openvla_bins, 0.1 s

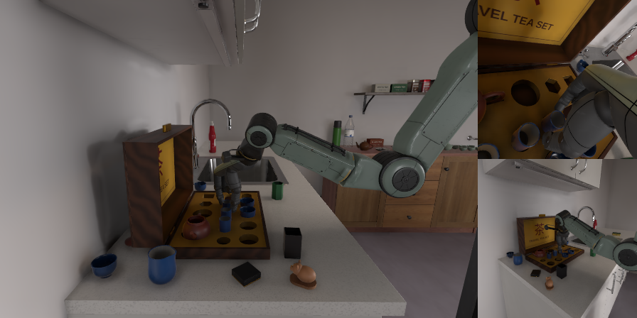R -35 133 745, -1 97 22, -59 -19 79, 24, tips 19 26 148, 20 86 150, 8 52 83, -14 49 74. Base. Camera 354, 0 -97 -23

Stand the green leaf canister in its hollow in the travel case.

128 123 127 128 128 128 53 128 128 128 128 128 128 128 128 129 128 128 129 128 128 128
